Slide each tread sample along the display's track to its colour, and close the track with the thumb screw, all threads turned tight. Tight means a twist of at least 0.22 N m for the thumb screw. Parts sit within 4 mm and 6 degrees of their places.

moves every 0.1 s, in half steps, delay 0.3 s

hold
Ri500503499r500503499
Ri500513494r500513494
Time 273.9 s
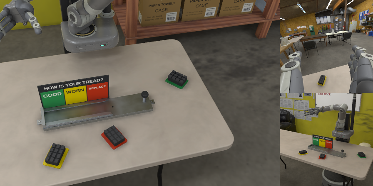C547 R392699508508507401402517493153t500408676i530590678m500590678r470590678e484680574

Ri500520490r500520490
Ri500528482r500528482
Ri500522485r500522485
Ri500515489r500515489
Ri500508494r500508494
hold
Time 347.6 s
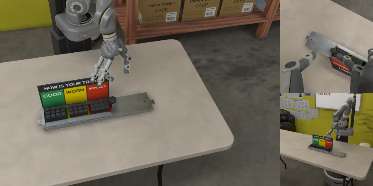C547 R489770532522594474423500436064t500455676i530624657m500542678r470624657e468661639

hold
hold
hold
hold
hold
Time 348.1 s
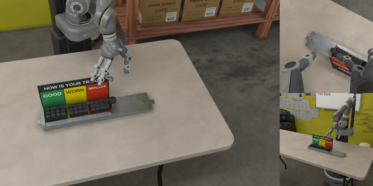C547 R489770532522594474423500436064t500455676i530624657m500542678r470624657e468661639

done
